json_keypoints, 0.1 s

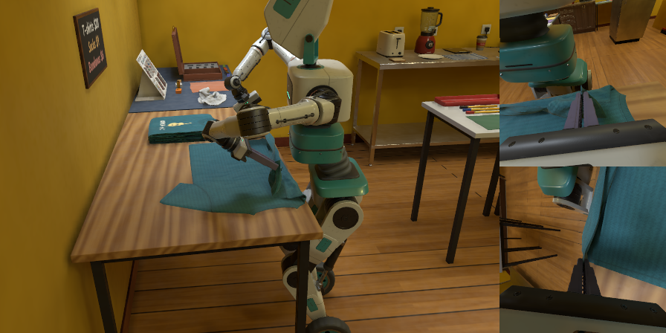R 231 -341 77, -55 -7 -84, 83 11 -55, 3. L 212 172 103, -82 -11 -56, -13 99 0, 5. Base. Camera 293 1576 734, 0 -91 -41, -100 0 -2
{"right": {"points": [296.9, -332.2, 176.8, 221.9, -342.5, 82.9, 241.0, -339.9, 70.2]}, "left": {"points": [311.0, 184.6, 170.6, 210.8, 184.0, 103.3, 214.0, 159.2, 103.4]}, "base": [0.0, 0.0, 0.000]}

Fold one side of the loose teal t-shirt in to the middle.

{"right": {"points": [316.5, -329.2, 167.5, 238.2, -339.7, 76.3, 259.3, -336.9, 61.5]}, "left": {"points": [318.3, 185.4, 164.5, 216.8, 185.6, 99.1, 220.2, 159.4, 99.0]}, "base": [0.3, 0.0, 0.000]}
